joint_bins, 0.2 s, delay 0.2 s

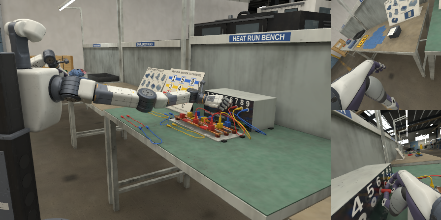R joints 58 63 -39 31 -13 -63 135, 452 -948 930, 33 -77 -54, -74 -57 36, 0, tips 15 37 105, 18 58 109, 7 45 63, -10 43 56, -21 41 51. L joints 88 36 -64 105 60 -97 60, 580 129 1004, 0 0 -100, -100 0 0, 96, tips 15 12 123, 21 -106 124, 4 -106 125, -13 -107 122, -28 -104 102. Torso joints 571. Base. Camera -1006 -825 1252, 96 16 -23, 16 -99 0

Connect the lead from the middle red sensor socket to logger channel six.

130 128 130 126 131 130 126 0 128 128 128 128 128 128 128 128 128 128 128 128 128 128 128 128 128 128 128 128 128 128 255 128 128 128 128 128 128 128 128 128 128 128 128 128 128 128 128 128 128 128
